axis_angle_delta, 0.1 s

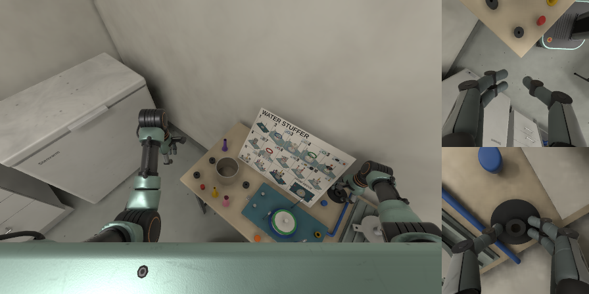R 396 -563 822, 0 0 -100, 97 26 0, 42, tips 0 -30 145, 12 29 146, -12 29 146. L 498 210 992, 0 0 -100, -100 1 0, 24, tips 0 21 145, 12 -20 146, -12 -20 147. Base. Head 0 57. Camera 124 -2 1654, 54 0 -84, 0 -100 0

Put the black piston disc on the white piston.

right position: -0.1 0.0 -0.1; rotation: -0.88 0.32 0.36 0.1; gripper: 4.0; thumb: 0.0 0.2 0.0; index: 0.0 -0.2 0.0; middle: 0.0 -0.1 0.0
left position: 0.0 0.0 0.0; gripper: 2.4; thumb: 0.0 -0.1 0.0; index: 0.0 0.0 0.0; middle: 0.0 0.0 0.0
base: 0.0 0.0 0.0
